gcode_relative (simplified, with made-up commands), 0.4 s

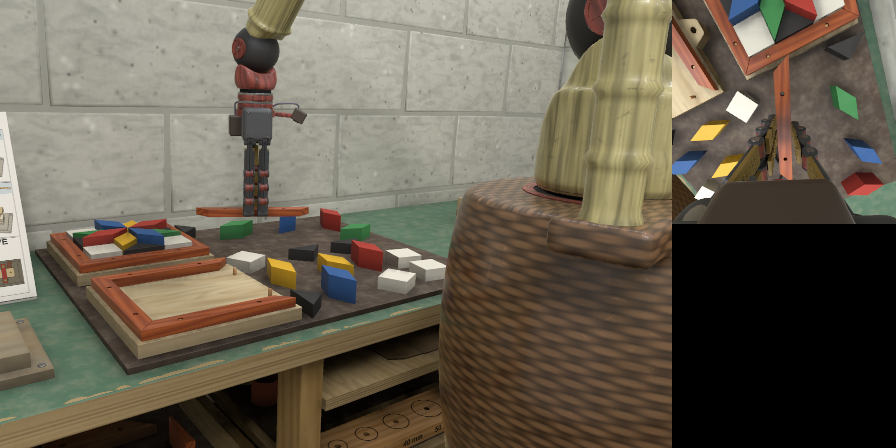R 673 -4 967, 1 -1 -100, 83 -55 1, 21. Base. Camera -138 673 1186, 65 -73 -23, -74 -67 5

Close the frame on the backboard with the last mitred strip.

G91 G1 X-70.6 Y60.5 Z-0.2 A0.1 B0.5 C-27.0 S12.2
